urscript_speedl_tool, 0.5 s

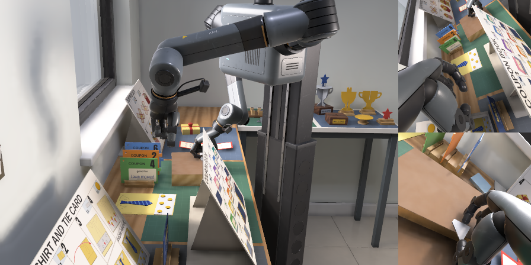R 30 668 1639, 0 100 1, -99 0 11, 17, tips 18 22 108, 26 66 109, 6 44 73, -13 40 65. L -69 384 1015, 5 98 -20, 22 -21 -95, 10, tips 17 -28 107, 26 -65 109, 6 -44 74, -13 -40 67. Base. Camera 717, 0 32 95, 100 -1 0

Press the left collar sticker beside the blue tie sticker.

speedl(in_tool([0.001, -0.001, -0.027, 0.00, 0.00, 0.00]), a=5) # right
rq_move(252) # right
set_thumb([-0.002, 0.002, -0.001]) # right
set_index([0.000, -0.003, -0.001]) # right
set_middle([0.000, 0.000, -0.010]) # right
set_ring([0.000, 0.000, -0.009]) # right
speedl(in_tool([0.000, 0.000, 0.000, 0.00, 0.00, 0.00]), a=5) # left
rq_move(227) # left
set_thumb([0.000, 0.000, 0.000]) # left
set_index([0.000, 0.000, 0.000]) # left
set_middle([0.000, 0.000, 0.000]) # left
set_ring([0.000, 0.000, 0.000]) # left
set_base([0.000, 0.000, 0.000])
